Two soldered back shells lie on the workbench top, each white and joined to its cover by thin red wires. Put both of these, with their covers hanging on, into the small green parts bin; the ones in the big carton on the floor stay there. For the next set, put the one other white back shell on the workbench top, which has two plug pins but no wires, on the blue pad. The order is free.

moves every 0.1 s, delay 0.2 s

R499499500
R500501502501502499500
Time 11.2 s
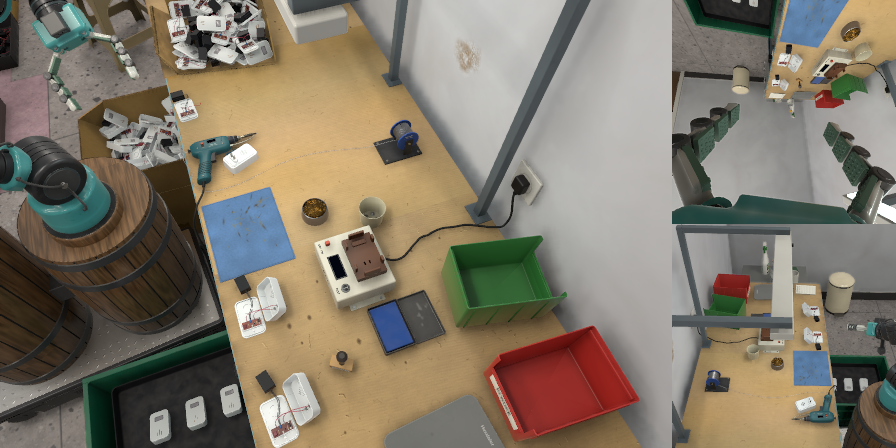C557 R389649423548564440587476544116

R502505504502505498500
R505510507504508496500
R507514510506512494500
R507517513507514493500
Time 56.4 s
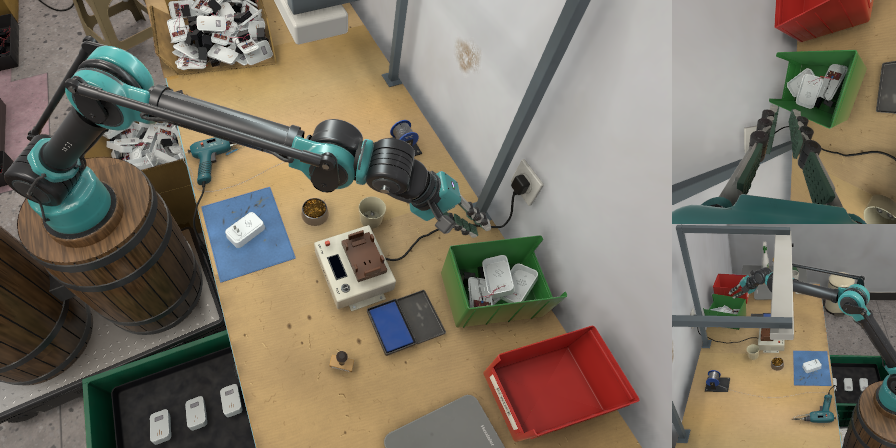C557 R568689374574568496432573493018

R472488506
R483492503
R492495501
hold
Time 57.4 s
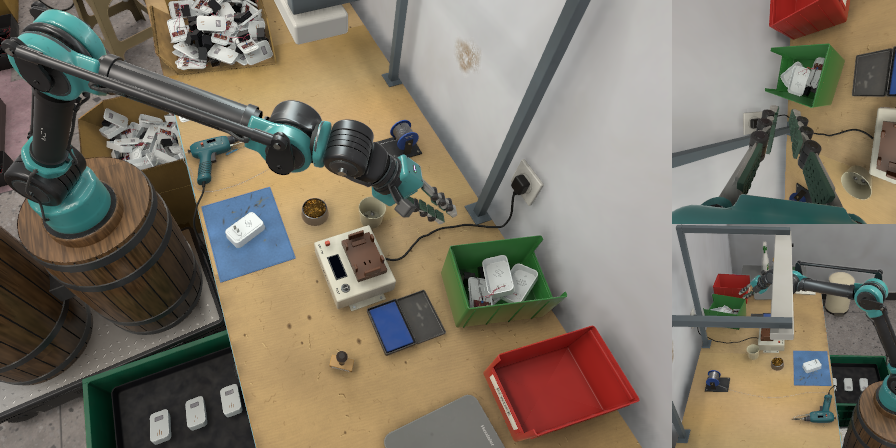C557 R553683377573568496432573493018

R499498500500500500540
R499498501500500500540
R498498501500500500540
R498498501500500500540
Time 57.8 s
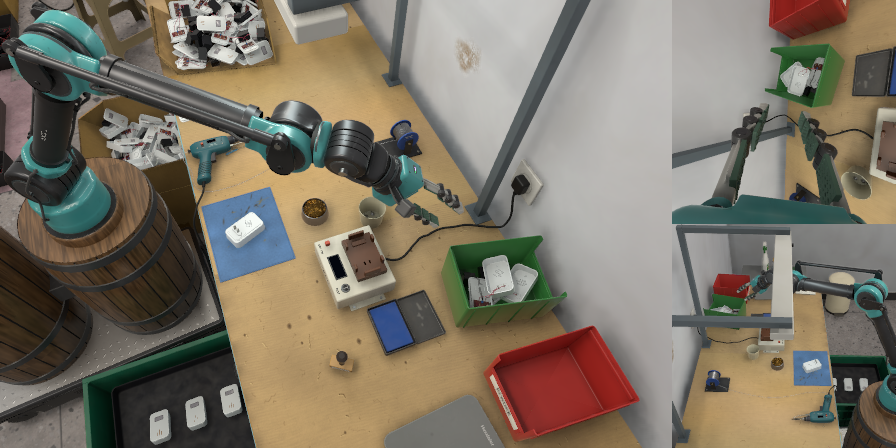C557 R553683377573568497432573493058

R499498500500500500540
R499498500500500499540
R499497500500500499536
hold
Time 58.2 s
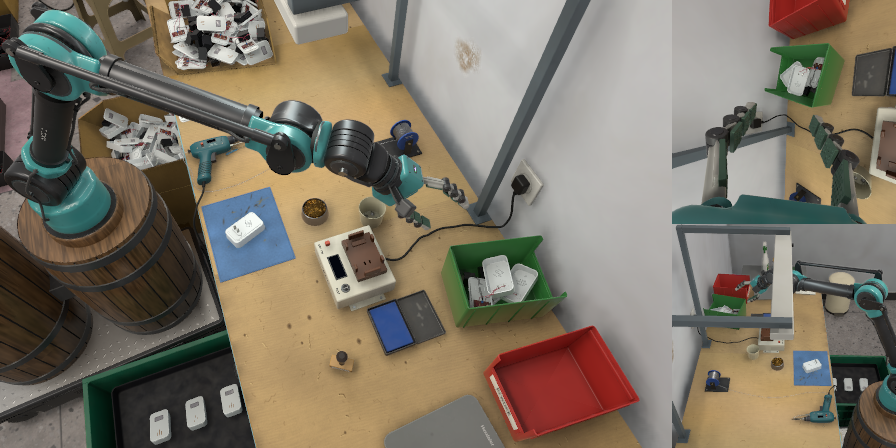C557 R553683377573568497432573493093

R499498501
hold
hold
hold
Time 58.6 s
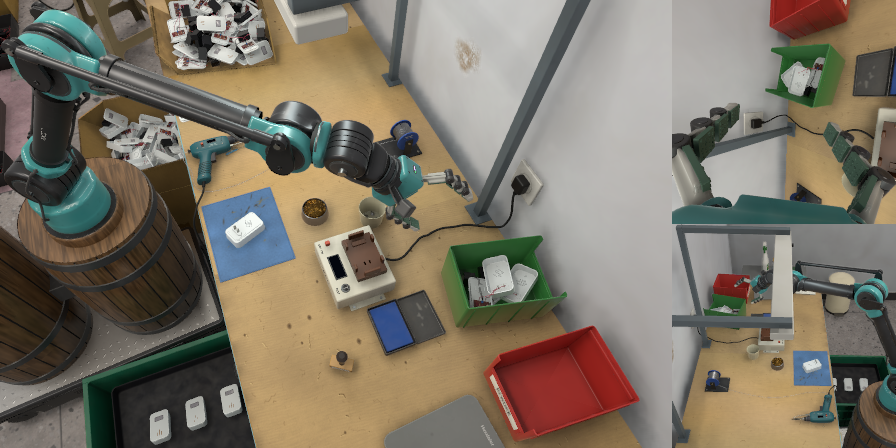C557 R553683377573568497432573493116

hold
hold
hold
hold
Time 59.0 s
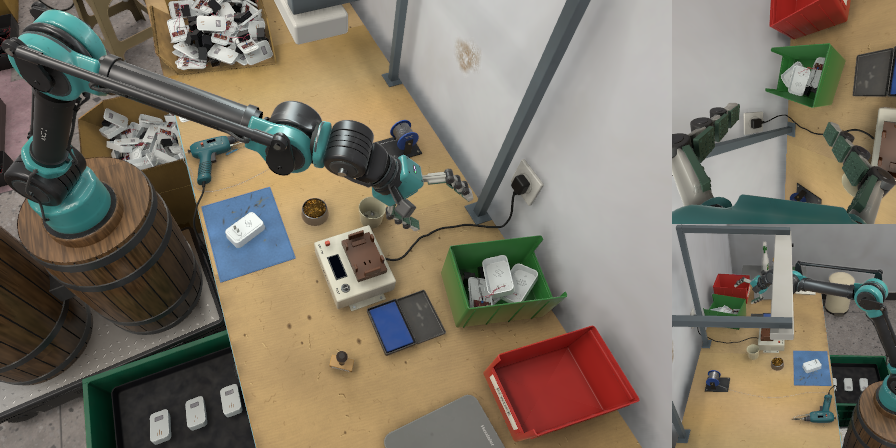C557 R553683377573568497432573493116

hold
hold
hold
hold
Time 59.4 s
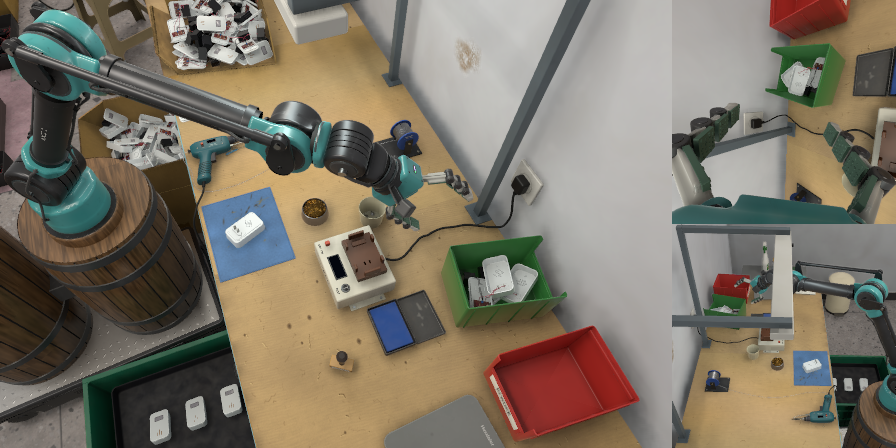C557 R553683377573568497432573493116

done
